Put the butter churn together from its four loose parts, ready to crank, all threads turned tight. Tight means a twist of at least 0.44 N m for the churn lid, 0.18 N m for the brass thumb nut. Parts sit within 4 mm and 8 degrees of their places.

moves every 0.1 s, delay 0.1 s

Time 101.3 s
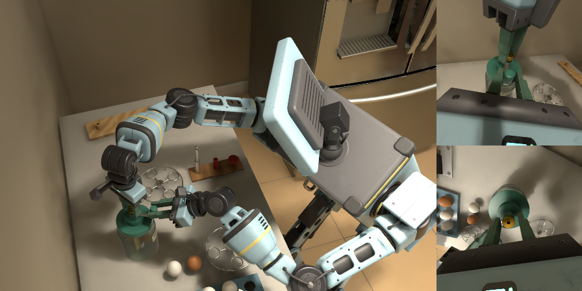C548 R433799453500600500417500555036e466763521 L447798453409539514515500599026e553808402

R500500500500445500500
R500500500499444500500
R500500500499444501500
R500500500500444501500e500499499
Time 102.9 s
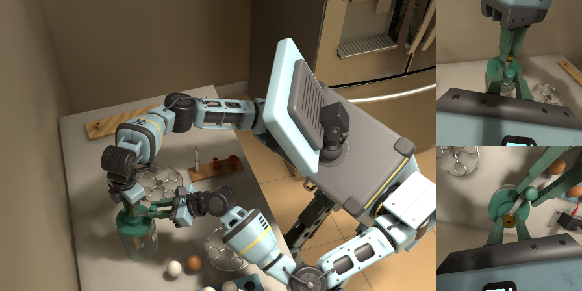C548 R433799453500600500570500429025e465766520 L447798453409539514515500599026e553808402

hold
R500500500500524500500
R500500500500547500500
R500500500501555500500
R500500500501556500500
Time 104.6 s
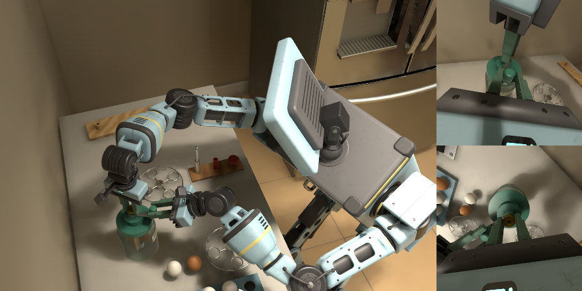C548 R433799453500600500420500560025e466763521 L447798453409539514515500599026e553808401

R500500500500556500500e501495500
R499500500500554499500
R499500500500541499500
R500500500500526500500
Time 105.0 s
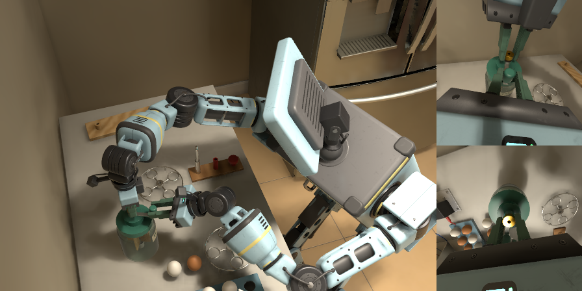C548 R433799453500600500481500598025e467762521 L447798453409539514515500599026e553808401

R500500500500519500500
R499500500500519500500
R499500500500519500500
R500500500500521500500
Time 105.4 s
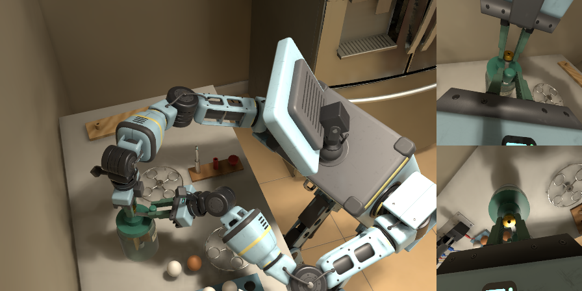C548 R433799453500600500516500599025e467761521 L447798453409539514515500599026e553808402

R500500500500534500500
R500500500500548500500e502494501
R499500500500554500500
R499500501500553500500
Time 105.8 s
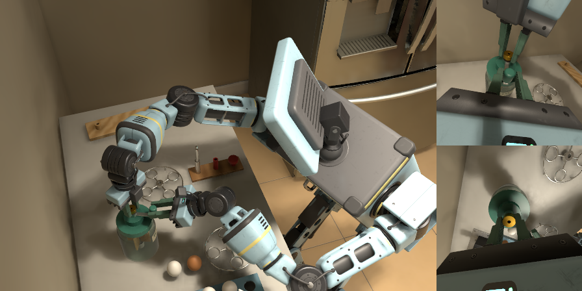C548 R433799453500600500562500578025e467760521 L447798453409539514515500599026e553808401

R499500501500541500500
R500500501500527500500
R500500500500520500500
R500500500500518500500
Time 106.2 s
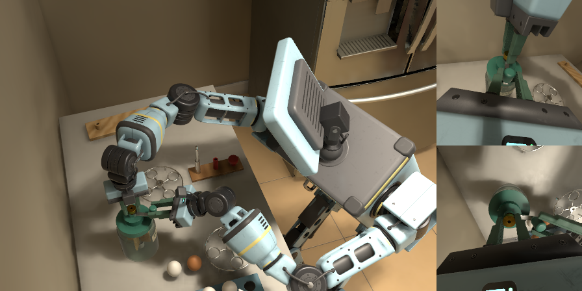C548 R433799453500600500596500528025e467759521 L447798453409539514515500599026e553808402

R500500500500518500500
R500500501500517500500
R500500501500511500500
hold
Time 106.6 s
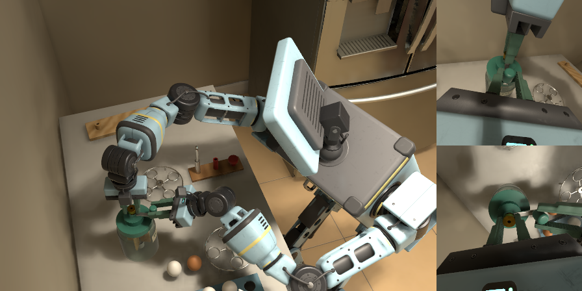C548 R433799453500600500600500501025e468758521 L447798453409539514515500599026e553808401

hold
R500500500500499500511
hold
hold
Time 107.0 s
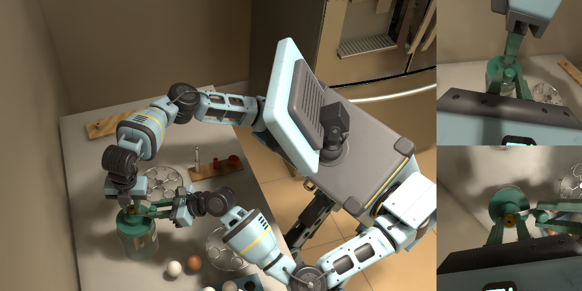C548 R433799453500600500600500498032e468758521 L447798453409539514515500599026e553808401

hold
R500500500501497500500
R500500500501477500500
R500500499500455499500
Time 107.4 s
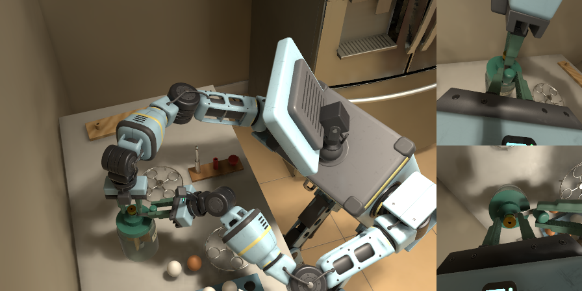C548 R433799453500600500600500500036e468758521 L447798453409539514515500599026e553808402

R500500500500446499500
R500500500500444500500e500501500
R500500500500444500500
R500499500499444500500
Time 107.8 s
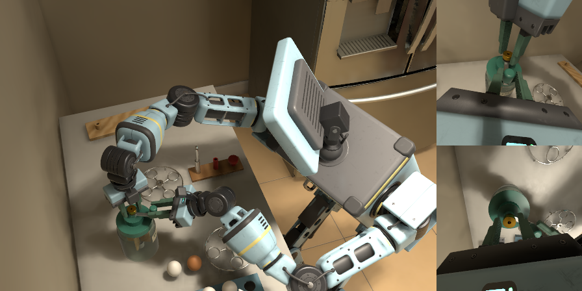C548 R433799453501600501573499568036e467760520 L447798453409539514515500599026e553808402

R500500500499444500500
R499500500499444500500
R500501500500444500500
R500500500500445500500
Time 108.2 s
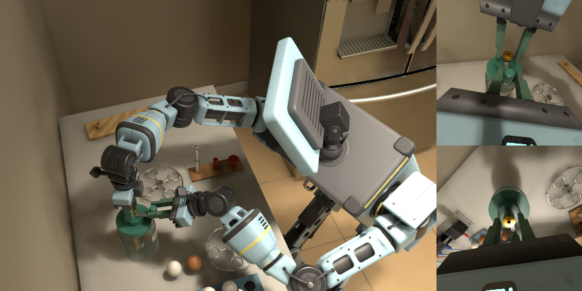C548 R433799453501600500498500600036e467762520 L447798453409539514515500599026e553808402

R500499500499444500500e500500501
R500500500499444500500
R500500500500444500500
R500500500500444500500
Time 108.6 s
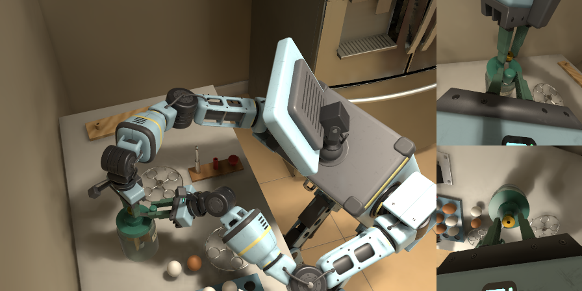C548 R433799453500600500424500565036e466763520 L447798453409539514515500599026e553808401

R500500500500444500500
R500501500500444499500
R500500500499444499500
R500500500499444500500e500499502
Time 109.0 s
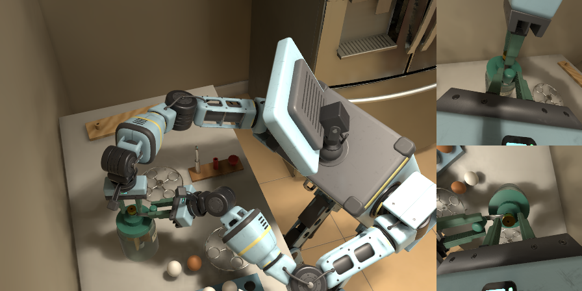C548 R433799453500600501401501486036e466764520 L447798453409539514515500599026e553808401

R500500500499445500500
R500500500500445500500
R500500500500444500500
R500500500500444500500
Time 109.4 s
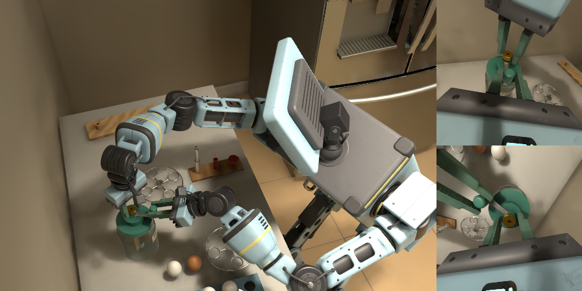C548 R433799453500600501444501417036e466765520 L447798453409539514515500599026e553808402

R500500500500444500500
R500500500500444500500
R500500500500444499500
R500500500500448499464
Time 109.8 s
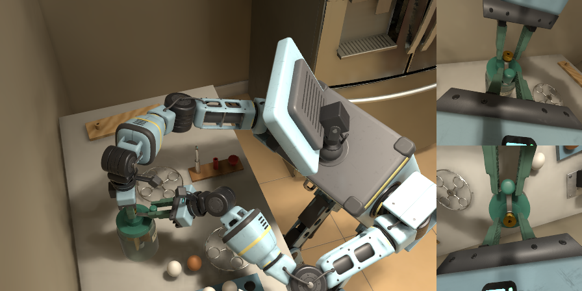C548 R433799453500600501526501403036e465766520 L447798453409539514515500599026e553808402

R500500500499467500500
hold
R500500500
hold
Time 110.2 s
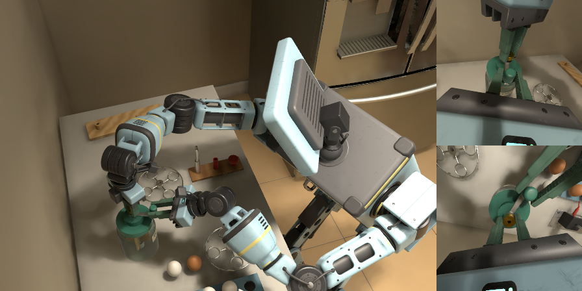C548 R433799453500600501569500428025e465767519 L447798453409539514515500599026e553808402

R500500500500500500500
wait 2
R500500500500524500500e501495501
R500500500500547500500
R500500500501555500500
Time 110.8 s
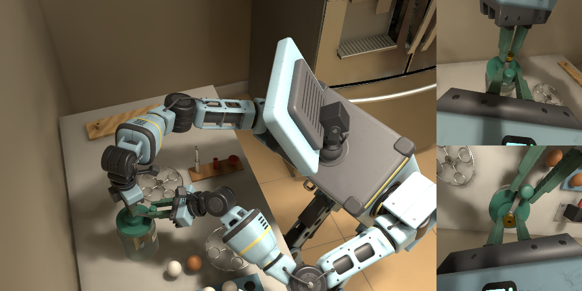C548 R433799453500600501550500413025e465766520 L447798453409539514515500599026e553808402

R500500500501555500500
R500500500501555500500
R500500500500556500500
R500500500501556500500
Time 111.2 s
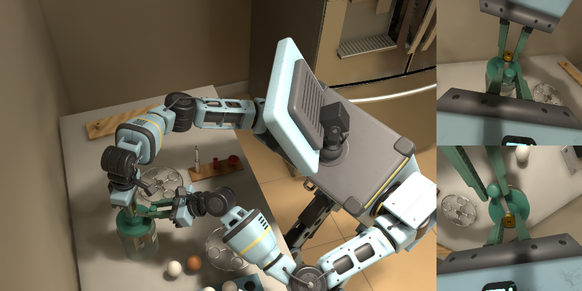C548 R433799453501600501469501405025e466766520 L447798453409539514515500599026e553808401

R500500500501556500500
R500500500501556500500e502495501
R500500501501556500500
R500500500501556500500
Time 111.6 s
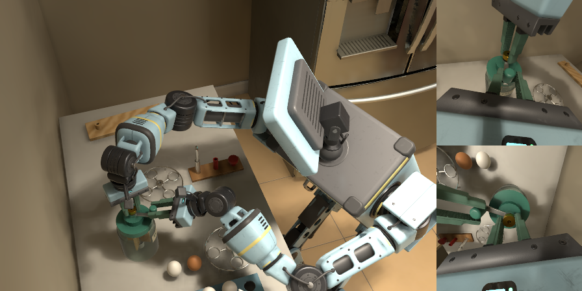C548 R433799453501600500408501460025e466765520 L447798453409539514515500599026e553808401

R500500500501555500500
R500500500501555500500
R500500500501556500500
R500500500501556500500
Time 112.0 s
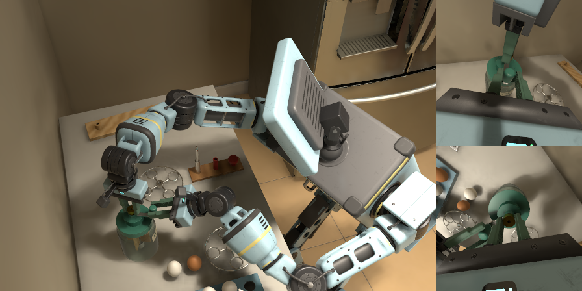C548 R433799453500600501409500541025e466764520 L447798453409539514515500599026e553808402

R500501500500556500500e501495501
R500501500500556500500
R500501500501553500500
R499501500501540500500
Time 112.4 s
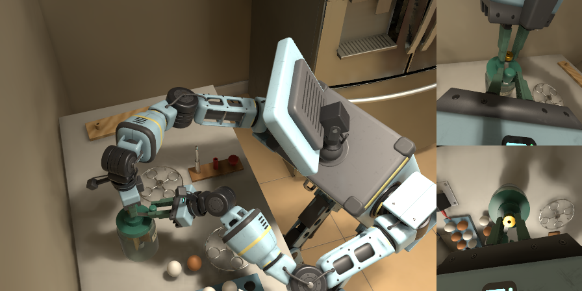C548 R433799453500600500470500595025e467762520 L447798453409539514515500599026e553808402

R499501500501526500500
R499501500500520500500
R499501500500519500500
R500501500501518500500
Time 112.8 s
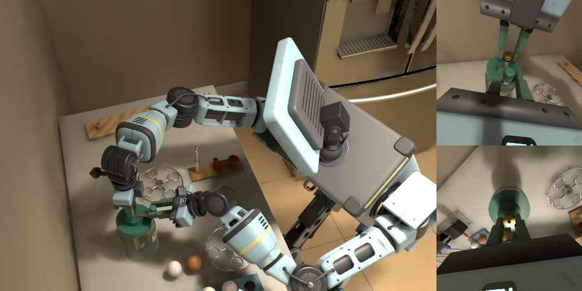C548 R433799453500600500511500599025e467762520 L447798453409539514515500599026e553808402

R500501500501521500500
R500501501501534500500
R499501501501545500500
R499501501501538500500e502495500
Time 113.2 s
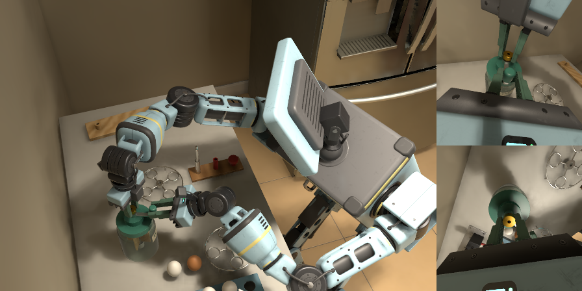C548 R433799453500600500552500586025e467761520 L447798453409539514515500599026e553808401

R500501500501526500500
R500501500501520500500
R500501500501519500500
R500501501500518500500
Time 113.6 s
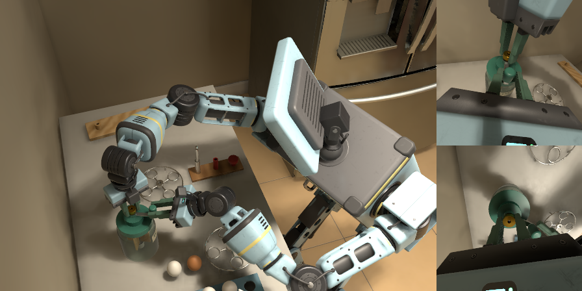C548 R433799453500600500581500558025e467760520 L447798453409539514515500599026e553808402

R500501501500520500500
R500501500501534499500
R500501500501544499500
R500501500501531500500
